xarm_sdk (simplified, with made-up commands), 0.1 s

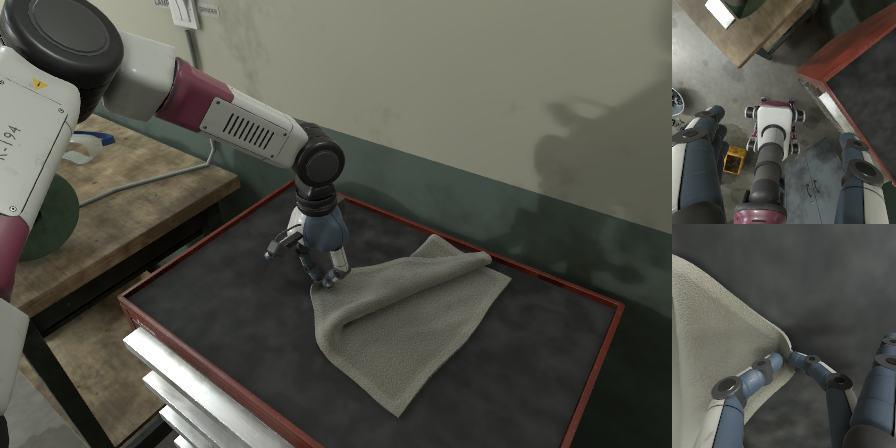R 477 -510 20, 0 1 -100, 72 69 1, 6, tips 0 -11 145, 23 103 129, 0 13 147, -23 103 129. L 458 -47 257, 0 0 -100, 0 -100 0, 126, tips 0 76 145, 23 -74 147, 0 -74 147, -23 -74 147. Camera -103 -486 575, 79 -7 -61, -12 -99 -5
right.set_servo_cartesian([477.4, -510.4, 19.8, 179.6, -0.1, 134.0])
right.set_gripper_position(41)
right.move_thumb(0.0, -11.0, 144.6)
right.move_index(23.0, 102.8, 129.0)
right.move_middle(0.0, 12.8, 146.8)
right.move_ring(-23.0, 102.8, 129.0)
left.set_servo_cartesian([457.7, -47.2, 256.7, 180.0, -0.1, 0.1])
left.set_gripper_position(850)
left.move_thumb(0.0, 75.8, 144.9)
left.move_index(23.0, -74.1, 146.5)
left.move_middle(0.0, -74.1, 146.5)
left.move_ring(-23.0, -74.1, 146.5)

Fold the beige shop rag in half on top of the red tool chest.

right.set_servo_cartesian([475.9, -512.1, 18.8, 179.6, -0.1, 133.5])
right.set_gripper_position(0)
right.move_thumb(0.0, -7.0, 144.6)
right.move_index(23.0, 102.0, 129.7)
right.move_middle(0.0, 8.4, 146.9)
right.move_ring(-23.0, 102.0, 129.7)
left.set_servo_cartesian([457.9, -47.6, 256.4, 180.0, 0.0, 0.1])
